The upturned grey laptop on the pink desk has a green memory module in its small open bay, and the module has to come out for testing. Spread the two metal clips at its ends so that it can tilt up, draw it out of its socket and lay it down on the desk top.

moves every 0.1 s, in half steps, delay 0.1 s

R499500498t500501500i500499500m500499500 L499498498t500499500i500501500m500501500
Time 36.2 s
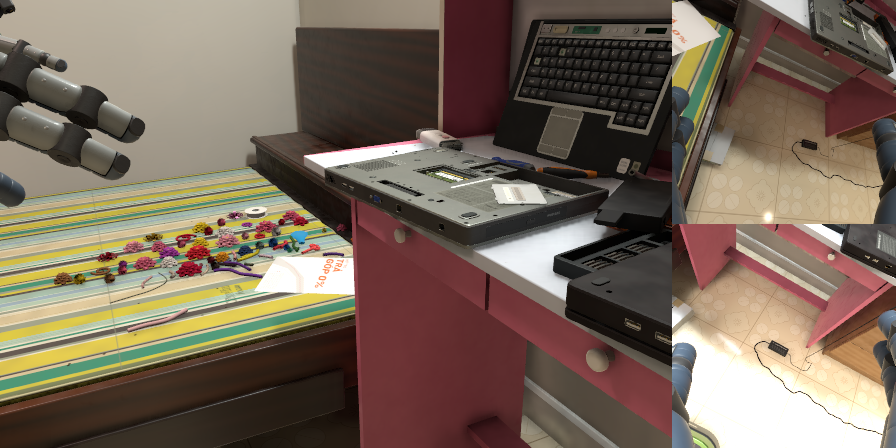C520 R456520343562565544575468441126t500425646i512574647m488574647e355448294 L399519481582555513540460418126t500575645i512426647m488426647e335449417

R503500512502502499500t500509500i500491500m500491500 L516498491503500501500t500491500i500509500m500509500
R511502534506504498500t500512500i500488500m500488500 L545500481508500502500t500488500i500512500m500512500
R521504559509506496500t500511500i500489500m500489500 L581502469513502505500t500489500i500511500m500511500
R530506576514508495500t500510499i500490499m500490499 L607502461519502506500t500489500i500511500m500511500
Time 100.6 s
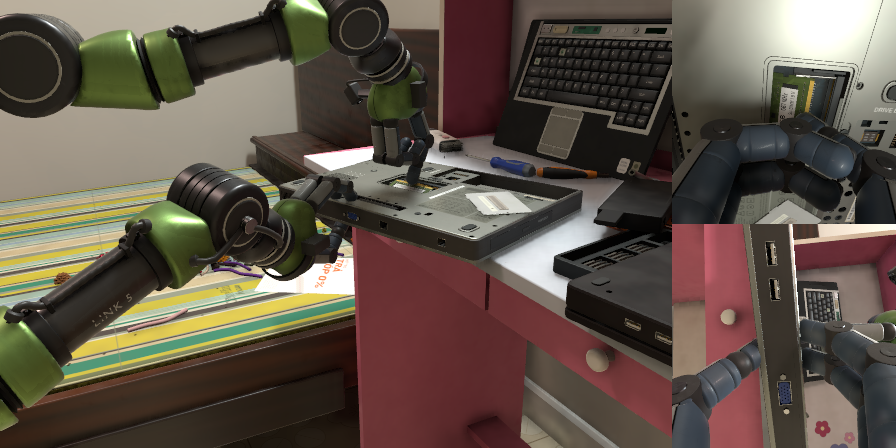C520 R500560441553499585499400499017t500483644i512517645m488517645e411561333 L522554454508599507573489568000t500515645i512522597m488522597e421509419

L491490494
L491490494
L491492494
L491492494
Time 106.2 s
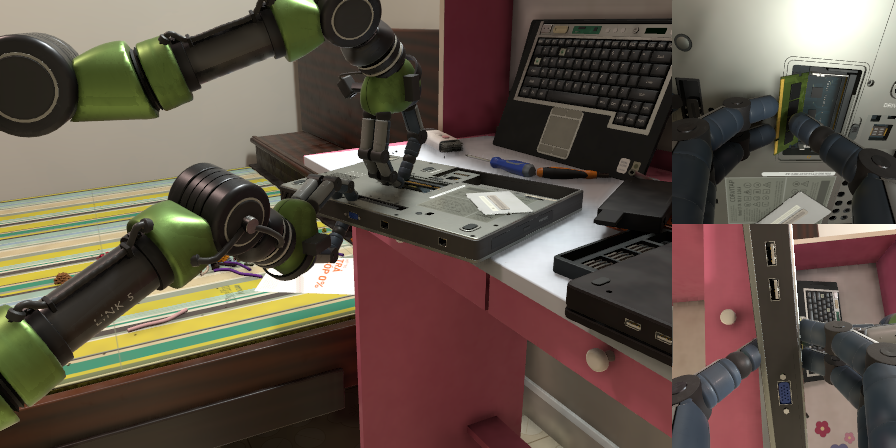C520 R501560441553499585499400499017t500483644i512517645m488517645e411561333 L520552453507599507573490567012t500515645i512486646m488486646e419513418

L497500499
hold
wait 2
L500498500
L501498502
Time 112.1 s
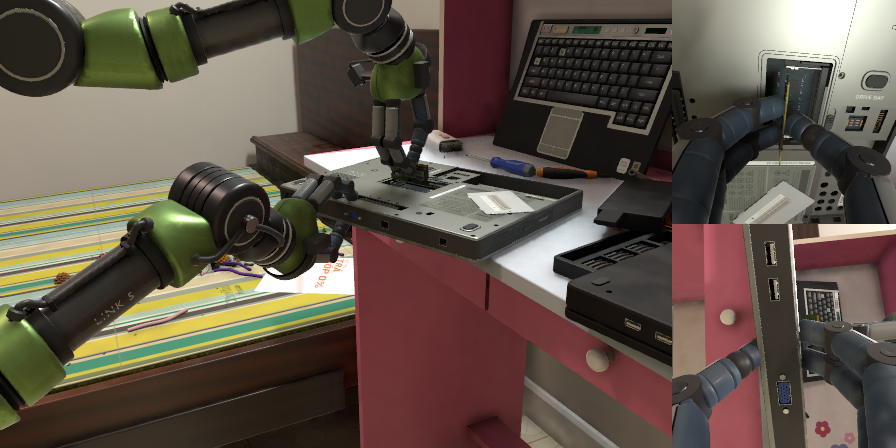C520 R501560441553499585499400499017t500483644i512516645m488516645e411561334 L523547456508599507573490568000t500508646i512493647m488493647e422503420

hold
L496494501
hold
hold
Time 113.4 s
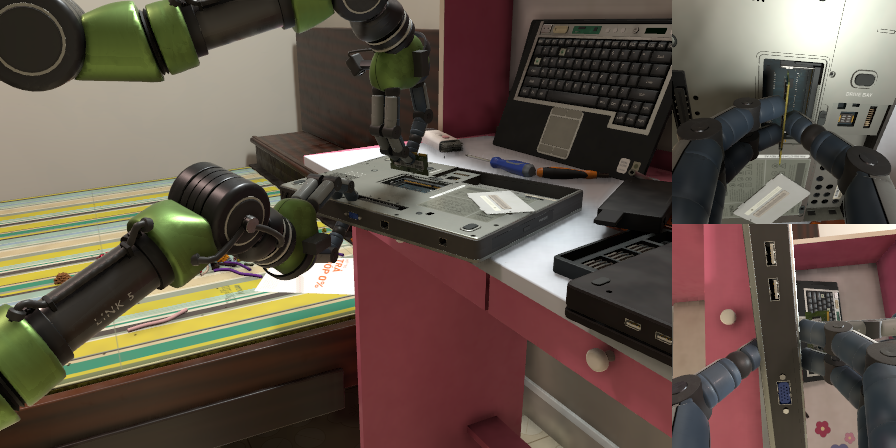C520 R501560441553499585499400499017t500483644i512516645m488516645e411561334 L522544461508599508573489568000t500508646i512493647m488493647e422502422

L474486607509496489500
L471490617514494485500
L470490620518494483500
L470492620519494482500t500493496i500505498m500505498
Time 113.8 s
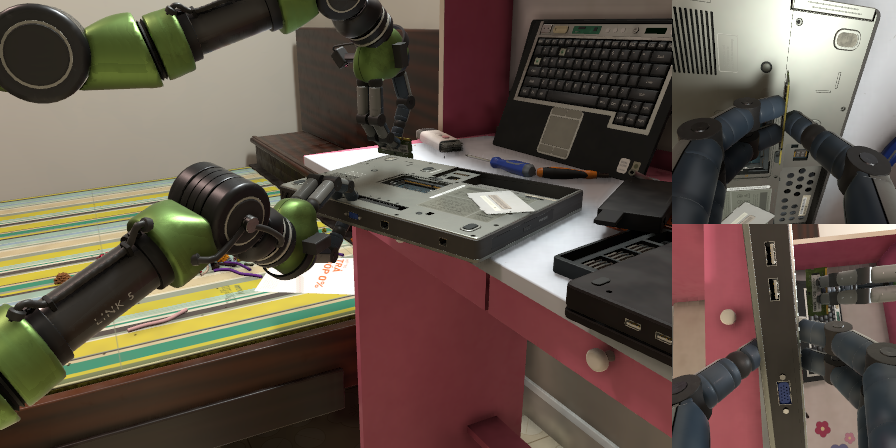C520 R501560441553499585499400499017t500483644i512516645m488516645e411561334 L519543478514598514570480568000t500508646i512493647m488493647e418508430

L471492621521494481500
L471494621521494481500
L473496620521494481500
L472504618521494481500
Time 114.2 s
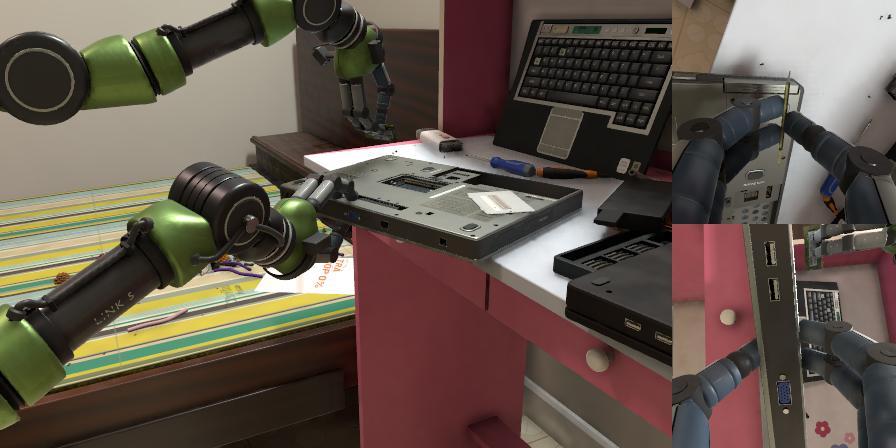C520 R501560441553499585499400499017t500483644i512516645m488516645e411561334 L514542502525593527564463567000t500507645i512493647m488493647e413514437

L474510617520494479500
L475534605519496482500
L478554588516496484500
Ri500477489m500478491 L485566559512498489500
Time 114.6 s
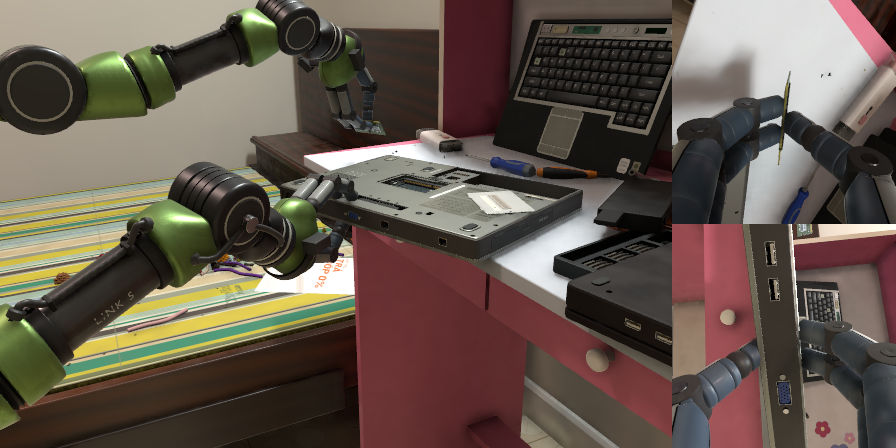C520 R501560441553499585499400499017t500483644i512516645m488516645e411561334 L511548519533587537558450565000t500507645i512493647m488493647e408518443

L491564533509498492500
L495548511
L497530502
L496516498
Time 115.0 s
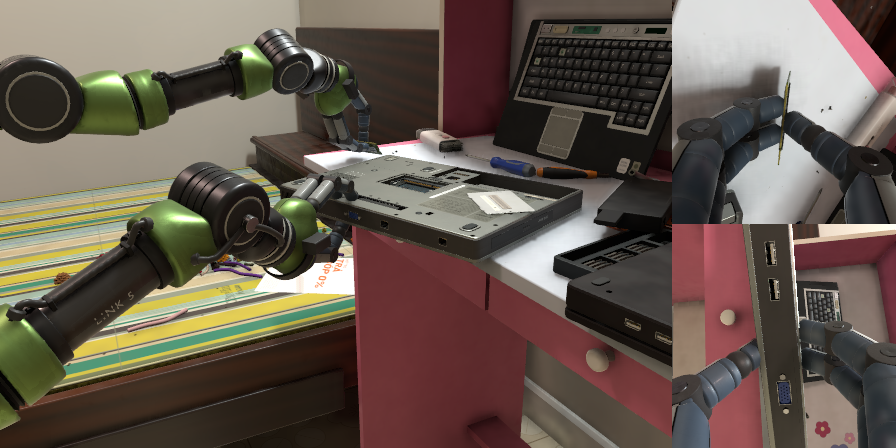C520 R501560441553499585499400499017t500483644i512516645m488516645e411561334 L510556522535585540556447563000t500507645i512493647m488493647e406520444

L496510498
L498504497
hold
hold
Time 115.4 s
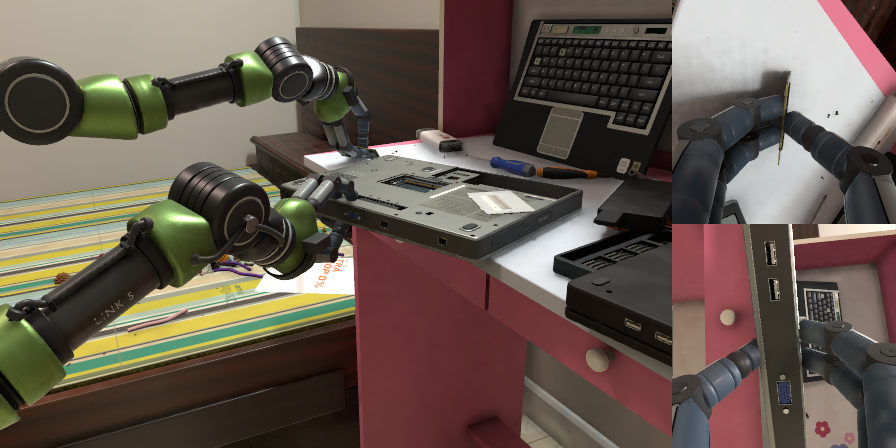C520 R501560441553499585499400499017t500483644i512516645m488516645e411561334 L510557522535585540556447563000t500507645i512493647m488493647e406521444

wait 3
L498496497
hold
hold
Lt500497499i500503499m500503499
Lt500499500i500501500m500501500
Lt500502500i500498500m500498500
Lt500503500i500497500m500497500
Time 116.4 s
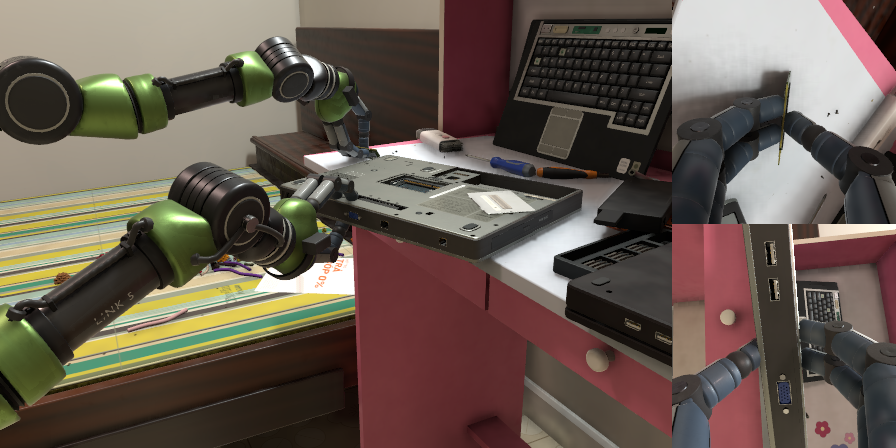C520 R501560441553499585499400499017t500483644i512516645m488516645e411561334 L510557522535585540556447563000t500508646i512492647m488492647e406520444

Lt500504500i500496500m500496500
Lt500506500i500494500m500494500
Lt500505500
Lt500504500
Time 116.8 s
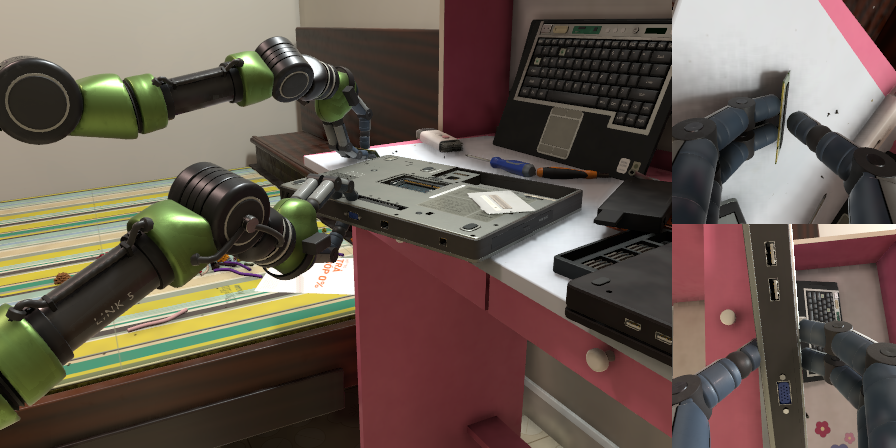C520 R501560441553499585499400499017t500483644i512516645m488516645e411561334 L510557522535585540556447563010t500514645i512487647m488487647e406520444

hold
hold
hold
hold
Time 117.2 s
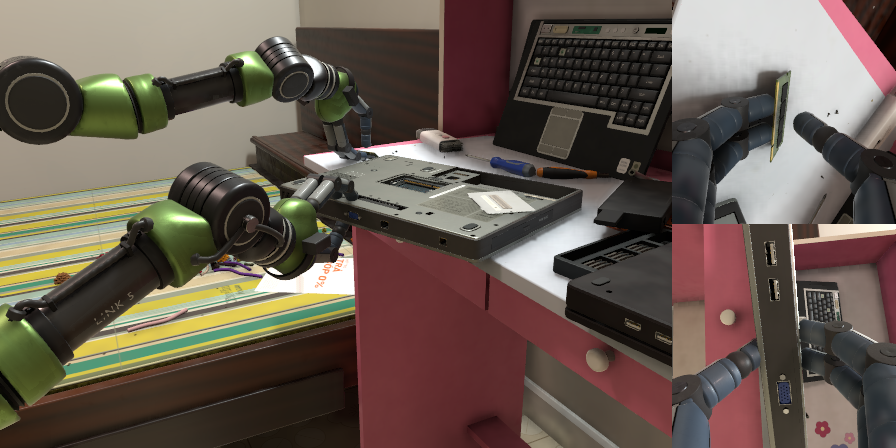C520 R501560441553499585499400499017t500483644i512516645m488516645e411561334 L510557522535585540556447563014t500516646i512485647m488485647e406520444

hold
hold
L497498495
L495498493
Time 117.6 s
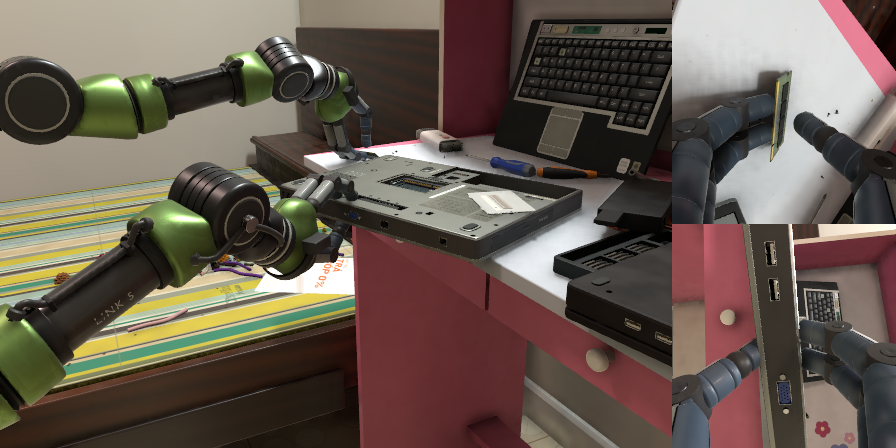C520 R501560441553499585499400499017t500483644i512516645m488516645e411561334 L510557522535585540556447563014t500516646i512485647m488485647e406521444

L492498491
L490496490
L490496490
L490496490
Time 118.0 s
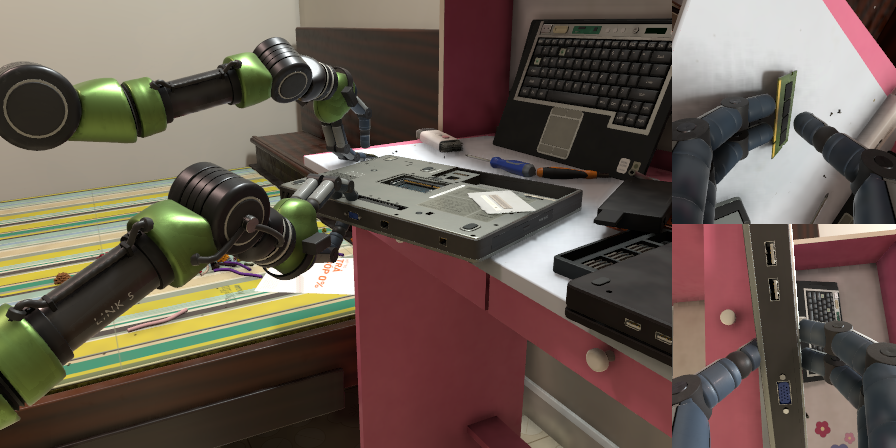C520 R501560441553499585499400499017t500483644i512516645m488516645e411561334 L509557521535585540556447563014t500516646i512485647m488485647e405523443

L489498488
L489498488
L489496488
L489498488
